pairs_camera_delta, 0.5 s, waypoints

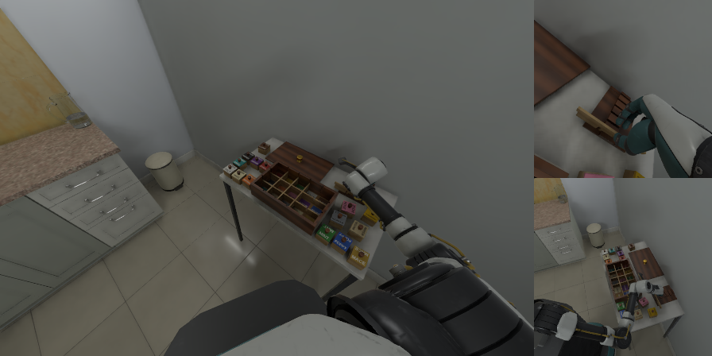R 404 39 804, 0 68 73, 61 -58 54, 13, tips 15 33 124, 24 60 125, 6 61 125, -10 40 66, -21 39 60. Base. Camera 699, 0 -68 -74

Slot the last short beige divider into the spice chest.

position x=+6 y=+23 z=+24 rotation rx=+0.5 ry=+1.3 rz=+0.9 grip=+1 thumb thumb_x=+0 thumb_y=+0 thumb_z=+0 index index_x=+0 index_y=+0 index_z=+0 middle middle_x=+0 middle_y=+0 middle_z=+0 ring ring_x=+0 ring_y=+0 ring_z=+0 little little_x=+0 little_y=+0 little_z=-1 | base forward=+0 left=+0 turn_left=+0.0
